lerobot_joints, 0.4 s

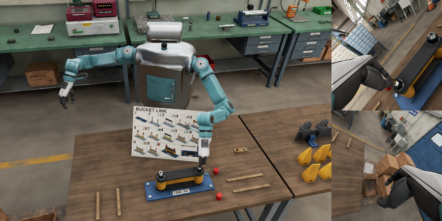R joints 63 70 -36 105 63 -82 33, 521 -423 272, 0 0 -100, 99 -14 0, 26, tips 15 19 124, 15 75 125, 6 44 74. L joints 52 41 -27 90 30 -82 36, 614 373 169, 6 2 -100, -95 -29 -6, 0, tips 16 -38 124, 16 -54 126, 7 -45 63. Torso joints 308. Base. Camera 1417 432 1118, -75 -23 -62, -31 95 2
{"right_j1.pos": 63.2, "right_j2.pos": 70.3, "right_j3.pos": -36.2, "right_j4.pos": 104.7, "right_j5.pos": 63.3, "right_j6.pos": -82.5, "right_j7.pos": 33.3, "right_grip.pos": 27, "right_thumb_x.pos": 14.6, "right_thumb_y.pos": 18.6, "right_thumb_z.pos": 124.1, "right_index_x.pos": 14.9, "right_index_y.pos": 75.0, "right_index_z.pos": 125.4, "right_middle_x.pos": 6.5, "right_middle_y.pos": 43.6, "right_middle_z.pos": 74.2, "left_j1.pos": 52.2, "left_j2.pos": 41.5, "left_j3.pos": -27.5, "left_j4.pos": 90.0, "left_j5.pos": 30.0, "left_j6.pos": -81.8, "left_j7.pos": 35.7, "left_grip.pos": 0, "left_thumb_x.pos": 16.5, "left_thumb_y.pos": -38.2, "left_thumb_z.pos": 124.4, "left_index_x.pos": 16.4, "left_index_y.pos": -54.2, "left_index_z.pos": 125.6, "left_middle_x.pos": 6.6, "left_middle_y.pos": -44.9, "left_middle_z.pos": 62.5, "t1.pos": 307.6, "forward.pos": 0.0, "left.pos": 0.0, "turn_left.pos": 0.0}

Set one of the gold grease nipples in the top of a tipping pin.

{"right_j1.pos": 63.3, "right_j2.pos": 70.1, "right_j3.pos": -36.2, "right_j4.pos": 104.5, "right_j5.pos": 63.2, "right_j6.pos": -82.6, "right_j7.pos": 33.2, "right_grip.pos": 27, "right_thumb_x.pos": 14.6, "right_thumb_y.pos": 19.0, "right_thumb_z.pos": 124.2, "right_index_x.pos": 14.8, "right_index_y.pos": 74.9, "right_index_z.pos": 125.4, "right_middle_x.pos": 6.5, "right_middle_y.pos": 43.7, "right_middle_z.pos": 74.4, "left_j1.pos": 53.3, "left_j2.pos": 40.5, "left_j3.pos": -27.9, "left_j4.pos": 87.2, "left_j5.pos": 30.8, "left_j6.pos": -82.1, "left_j7.pos": 34.6, "left_grip.pos": 0, "left_thumb_x.pos": 16.3, "left_thumb_y.pos": -35.5, "left_thumb_z.pos": 124.3, "left_index_x.pos": 16.4, "left_index_y.pos": -57.4, "left_index_z.pos": 125.8, "left_middle_x.pos": 6.6, "left_middle_y.pos": -44.8, "left_middle_z.pos": 63.2, "t1.pos": 307.5, "forward.pos": 0.0, "left.pos": 0.1, "turn_left.pos": 0.0}
